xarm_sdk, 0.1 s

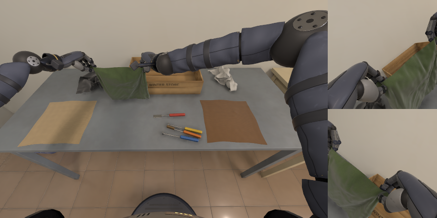R 665 96 263, 34 32 -88, 85 29 44, 0, tips 16 47 121, 21 57 125, 4 53 125, -12 51 122, -27 53 109. L 669 343 263, 34 -32 -88, -85 30 -44, 0, tips 14 -47 122, 21 -56 126, 4 -53 124, -12 -49 122, -27 -51 110. Base. Head 0 50. Camera 127 0 616, 64 0 -77, 0 -100 0
right.set_servo_cartesian([664.6, 95.8, 262.9, 153.6, -10.1, 113.5])
right.set_gripper_position(0)
right.move_thumb(15.7, 47.0, 120.8)
right.move_index(21.4, 57.4, 125.3)
right.move_middle(4.0, 53.3, 124.5)
right.move_ring(-12.1, 51.3, 121.7)
right.move_little(-27.4, 53.1, 109.5)
left.set_servo_cartesian([669.5, 342.8, 263.1, -153.7, -10.0, -114.3])
left.set_gripper_position(0)
left.move_thumb(14.3, -47.1, 121.8)
left.move_index(20.8, -55.7, 125.9)
left.move_middle(4.4, -53.5, 124.2)
left.move_ring(-12.4, -49.1, 121.9)
left.move_little(-27.3, -50.9, 109.6)
base.move(0.0, 0.0, 0.0)
head.move(0.1, 50.0)

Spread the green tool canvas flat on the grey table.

right.set_servo_cartesian([638.1, 95.7, 230.7, 152.9, -9.2, 112.7])
right.move_thumb(18.5, 63.7, 112.2)
right.move_index(20.1, 42.3, 119.1)
right.move_middle(4.5, 48.1, 121.9)
right.move_ring(-12.1, 51.2, 121.7)
right.move_little(-27.5, 53.1, 109.5)
left.set_servo_cartesian([643.0, 343.1, 230.9, -152.9, -9.2, -113.4])
left.move_thumb(17.7, -63.4, 113.7)
left.move_index(19.6, -41.1, 119.9)
left.move_middle(4.7, -48.3, 121.7)
left.move_ring(-12.4, -49.0, 121.9)
left.move_little(-27.2, -50.9, 109.6)
